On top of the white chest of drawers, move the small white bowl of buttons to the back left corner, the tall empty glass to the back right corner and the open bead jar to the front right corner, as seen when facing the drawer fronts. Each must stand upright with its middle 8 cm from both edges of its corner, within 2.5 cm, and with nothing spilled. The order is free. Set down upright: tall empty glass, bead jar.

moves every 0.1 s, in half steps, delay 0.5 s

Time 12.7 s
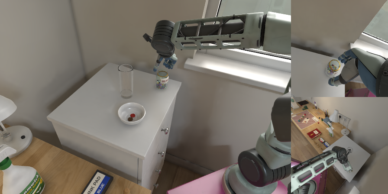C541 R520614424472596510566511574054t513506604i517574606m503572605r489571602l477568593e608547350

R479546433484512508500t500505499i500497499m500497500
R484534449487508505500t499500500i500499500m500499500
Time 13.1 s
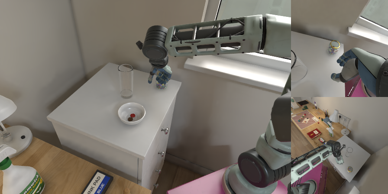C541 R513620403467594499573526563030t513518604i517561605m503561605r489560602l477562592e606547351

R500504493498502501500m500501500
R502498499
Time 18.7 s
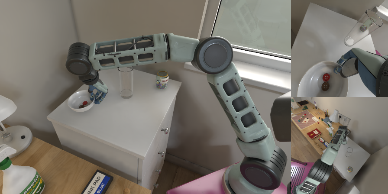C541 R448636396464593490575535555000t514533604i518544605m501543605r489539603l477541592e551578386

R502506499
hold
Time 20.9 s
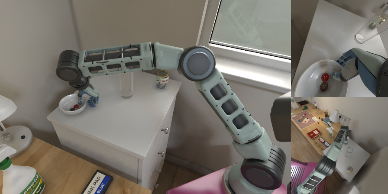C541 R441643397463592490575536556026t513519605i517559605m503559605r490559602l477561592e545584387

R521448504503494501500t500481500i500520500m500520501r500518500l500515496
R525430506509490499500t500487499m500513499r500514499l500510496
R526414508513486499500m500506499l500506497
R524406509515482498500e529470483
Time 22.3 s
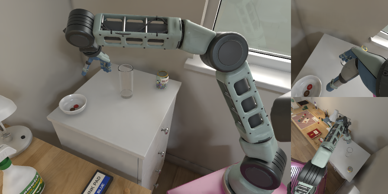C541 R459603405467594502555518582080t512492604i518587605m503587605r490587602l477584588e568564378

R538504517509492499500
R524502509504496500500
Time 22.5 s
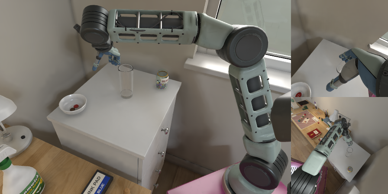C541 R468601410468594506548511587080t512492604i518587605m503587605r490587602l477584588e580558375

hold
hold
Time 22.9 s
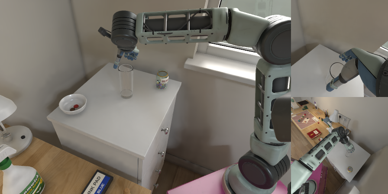C541 R482602418468594511538502593080t512492604i518587605m503587605r490587602l477584588e593552367

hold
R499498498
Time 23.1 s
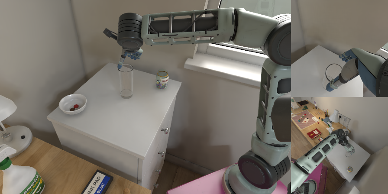C541 R484603418468594512536500593080t512492604i518587605m503587605r490587602l477584588e594551366

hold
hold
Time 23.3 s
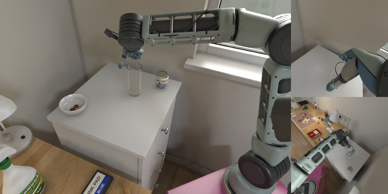C541 R484603418468594512536500593080t512492604i518587605m503587605r490587602l477584588e594551366

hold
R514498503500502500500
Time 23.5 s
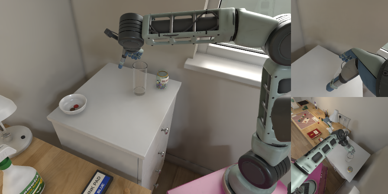C541 R484603418468594512537500593080t512492604i518587605m503587605r490587602l477584588e594551366

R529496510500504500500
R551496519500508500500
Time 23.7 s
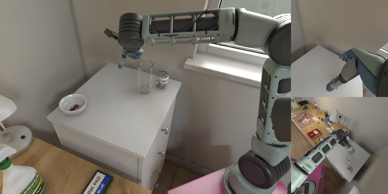C541 R484603418468594512536500593080t512492604i518587605m503587605r490587602l477584588e594552367

R568498524500512500500
R576496526502512499500
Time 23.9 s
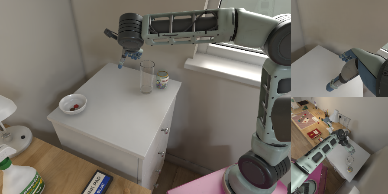C541 R484603418468594512537500593080t512492604i518587605m503587605r490587602l477584588e594552367

R574498526502512499500
R556498520500510500500
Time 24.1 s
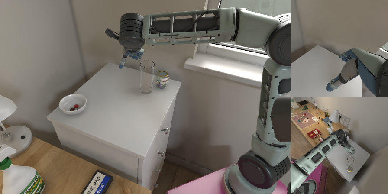C541 R487603420468594513538500593080t512492604i518587605m503587605r490587602l477584588e596551365

R536498513500506500500
R517498506
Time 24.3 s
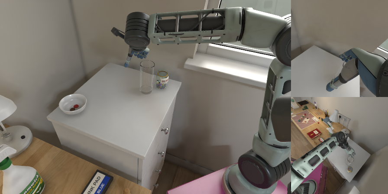C541 R494603423469594514542501591080t512492604i518587605m503587605r490587602l477584588e600549361

hold
hold
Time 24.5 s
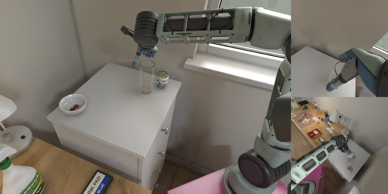C541 R502603426469594516546500589080t512492604i518587605m503587605r490587602l477584588e604548356

hold
R499508498500502500500
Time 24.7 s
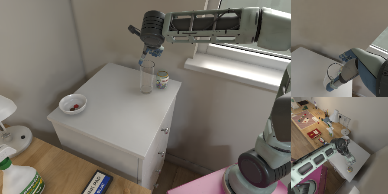C541 R507603427470594516548500588080t512492604i518587605m503587605r490587602l477584588e606548354

R499520498
R497534499
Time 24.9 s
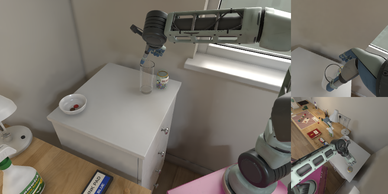C541 R507603428470594516548500588080t512492604i518587605m503587605r490587602l477584588e606548353

R498542501
R497544502
R497536499502502499500t500506500i500496500m500496500r500495500l500496502
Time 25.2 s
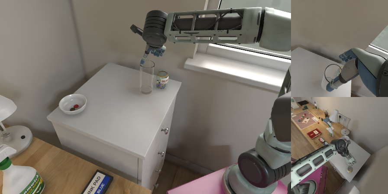C541 R507603428470594517548500587080t512492604i518587605m503587605r490587602l477584588e606548354

R497528499t500514500i500488500m500488500r500487500l500490504
R500520500500500500500t500513500i500488500m500488500r500487500l500489504
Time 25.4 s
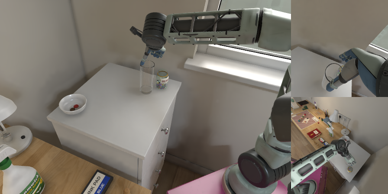C541 R507606428470594517549500587080t512492604i518587605m503587605r490587602l477584588e605548355

Rt500512500i500489500m500488500r500487500l500490502
R502502499t500500501i500488500m500488500r500488500l500487500
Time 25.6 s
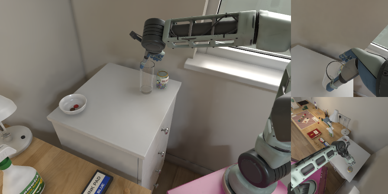C541 R507611428470594517549500587080t512492604i518587605m503587605r490587602l477584588e604548356

Rt500506500i500498500m501500500r500497500l500499500
Rt500518500i500497500m501500500r500501500
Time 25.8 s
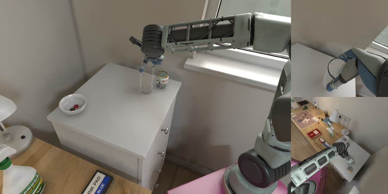C541 R506615428471594518550499587075t513496604i518583606m503584605r490584602l477582589e603548358

Rt501528498i500495500m500500499r500504500
Rt500526497i499490500m500496499r500499500
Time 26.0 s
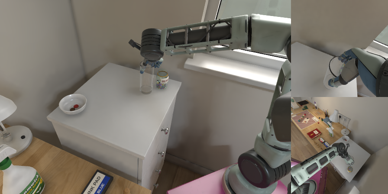C541 R506617428470594517549500587059t513503604i518575605m503576605r490574602l477574592e603548358

Rt500522497m500493499r500496500
Ri499487500
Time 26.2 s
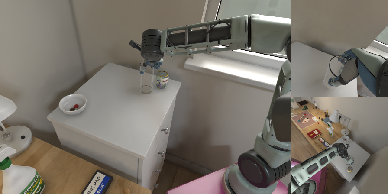C541 R506617429470594517550500587059t513500604i518571606m503572606r490568602l477566592e603548358

hold
Rt499521498
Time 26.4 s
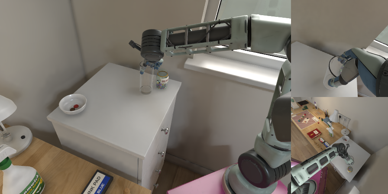C541 R506617428470594517549500587057t513504605i518574605m504575605r490570602l477571592e603548358

hold
R501498497
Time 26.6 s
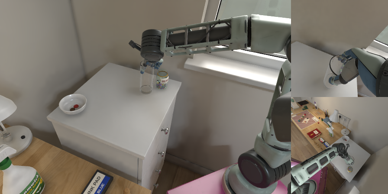C541 R506617428471594517549500587056t514507605i518575605m503576605r489571602l477571592e603548358

R501492497
R500482500
R500470500500498500500
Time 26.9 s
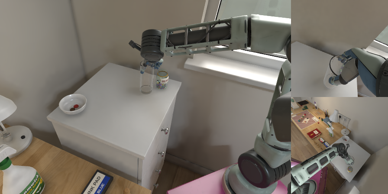C541 R506617428471594517549500587056t514506605i518574606m503575605r489570602l477571592e603549358

R501462497
R501462497
R501470497
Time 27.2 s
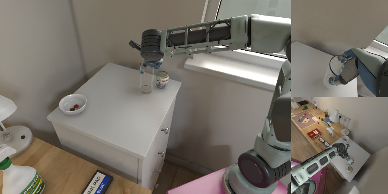C541 R506617428471594517550500587056t513505605i518574606m503575605r489570602l477571592e603548358

R501482497
hold
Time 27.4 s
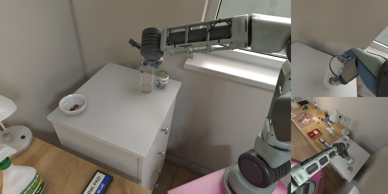C541 R506614429471594517549500587056t513505605i518574606m503575605r489570602l477571592e603548358

R502496499
hold
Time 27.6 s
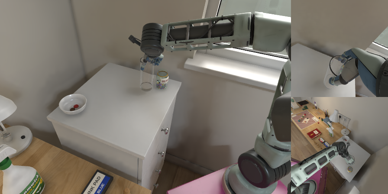C541 R506610428471594517549500587056t513505605i518574606m503575605r489570602l477571592e604548357

hold
hold
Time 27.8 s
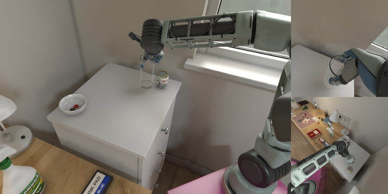C541 R506609428471594517549500587056t513505605i518574606m503575605r489570602l477571592e604548356

R490496506
R477494516498502501500e484508540
R458496532
R443496546
R430498554
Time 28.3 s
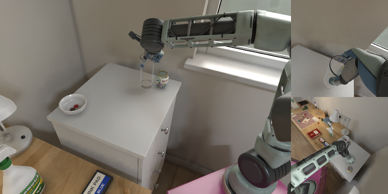C541 R506609429471594517549500587056t513505605i518574606m503575605r489570602l477571592e604548356

R424496560
R420496562
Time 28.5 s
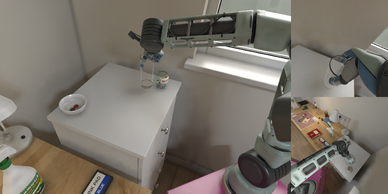C541 R504609430471594517549500587056t513505605i518574606m503575605r489570602l477571592e602549360

R419496563
R420498562e425556569
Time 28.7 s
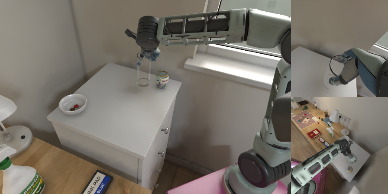C541 R499608434470594516550501587056t513505605i518574606m503575605r489570602l477571592e598551369

R422500561e423562562
R429508557e425562550
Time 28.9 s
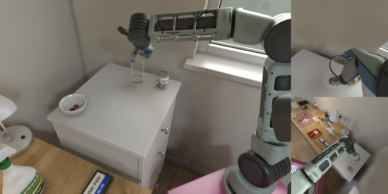C541 R491608440471594516550501587056t513505605i518574606m503575605r489570602l477571592e590555378

R437516547
R460524531
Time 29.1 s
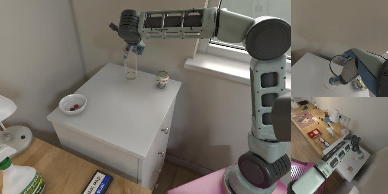C541 R482608448471594516550501587056t513505605i518574606m503575605r489570602l477571592e582561386

R480528514
R495524503
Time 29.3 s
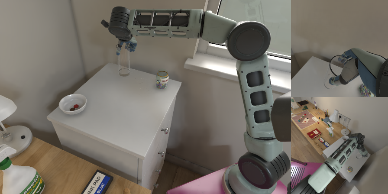C541 R473609455471594516550501587056t513505605i518574606m503575605r489570602l477571592e573568393

R500518500
R503508498
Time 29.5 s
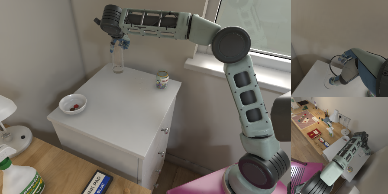C541 R465610461471594516549501587056t513505605i518574606m503575605r489570602l477571592e566574397

hold
R502500499t500522497m500494500r502496500
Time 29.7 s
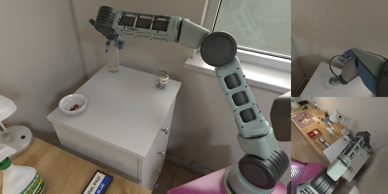C541 R461614464471594516550500587056t513505605i518574606m503575605r489570602l477571592e563577399

hold
R502502499t500517499i499492500m500495500r501497500
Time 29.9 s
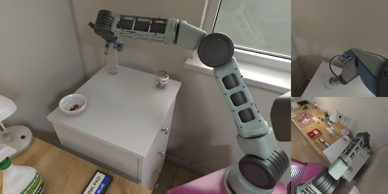C541 R461617464470594516549500587056t513505605i518574606m503575605r489570602l477571592e563577399

R502500499t500506500i500497500m500498500r500499500
Rt500499500i500501500m500501500r499501500l500501500
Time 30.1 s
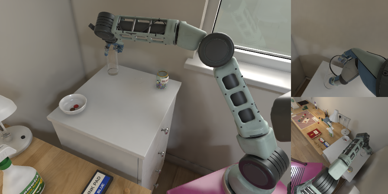C541 R461617464470594517549500587056t513505605i518574606m503575605r490570602l477571592e563577399

Rt500498500i500502500m500502500r499502500l500502500
R502498499t500498500i500503500m500504500r500504500l500504500
Rt500497500i500504500m500505500r500505500l500504499
Rt500488499i500508500m500510500r500514500l500510496
Rm500507500l500508497
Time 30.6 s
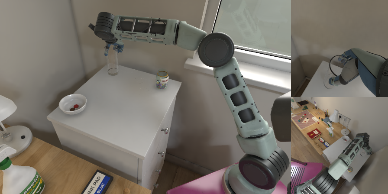C541 R461617464470594517549500587059t513504604i518575605m503576605r490571602l477572592e563577399

R502496499t500494500i500505500l500507497
R502486499i500503500l500505498
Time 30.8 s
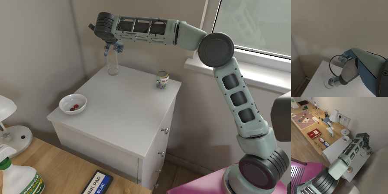C541 R461617464470594516549500587062t513502604i518576606m503577605r489573602l476574592e563577399

R502472499r500501500
R502450499
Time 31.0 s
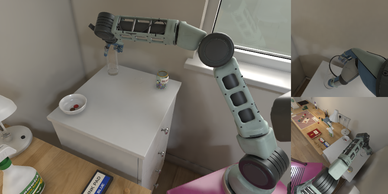C541 R461617464470594516549500587071t513498604i518581606m503582605r489579603l477577591e563577399

R503436498
R509434492
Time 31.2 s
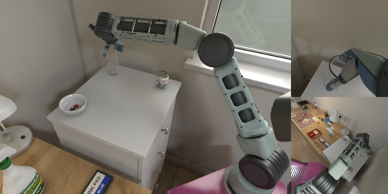C541 R461617464470594516549500587080t513491604i518585605m503586605r489586602l476583589e563577399

R518438487e511488491
R538442470e536468483
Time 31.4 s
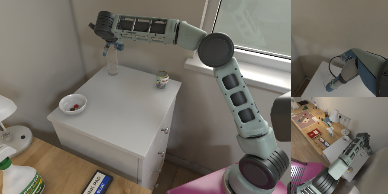C541 R461615464470594516549500587080t513491604i518585605m503586605r489587602l477584588e563577398

R558446456e560450471
R563452450
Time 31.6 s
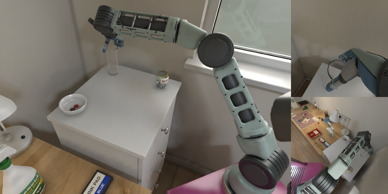C541 R461608464470594516549500587080t513492604i518585606m503586605r489587602l477584588e562577397

R559462455
R544474464
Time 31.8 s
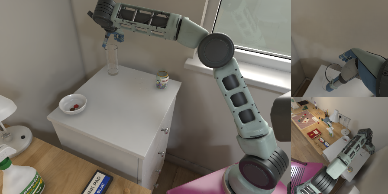C541 R463601463470594516549500587080t513492604i518585606m503586605r489587602l477584588e563575396

R530482475
R516490488
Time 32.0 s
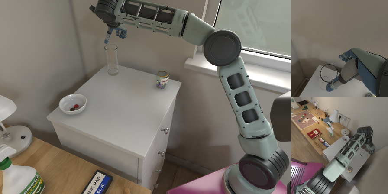C541 R469596458470594517549500587080t513492604i518585606m503586605r489587602l477584588e569570393

hold
hold
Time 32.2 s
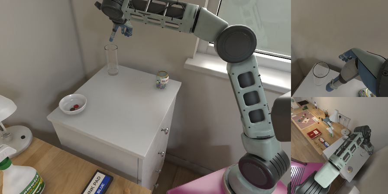C541 R475592454470594517549500587080t513492604i518585606m503586605r489587602l477584588e576564389

hold
hold
